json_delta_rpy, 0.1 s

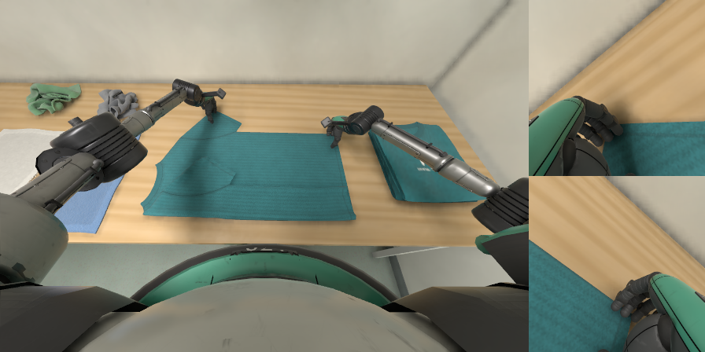R 568 -268 816, 0 0 -100, 100 -1 0, 48, tips 15 15 124, 21 78 125, 4 78 125, -12 79 122, -27 81 109. L 702 227 816, 1 -1 -100, -100 0 -1, 48, tips 15 -15 124, 21 -78 125, 4 -78 125, -13 -79 121, -28 -81 109. Base. Head 0 57. Camera 92 0 1356, 49 0 -87, 0 -100 0

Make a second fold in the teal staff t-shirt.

{"left": {"thumb": {"thumb_x": -0.1, "thumb_y": -0.3, "thumb_z": 1.0}}}
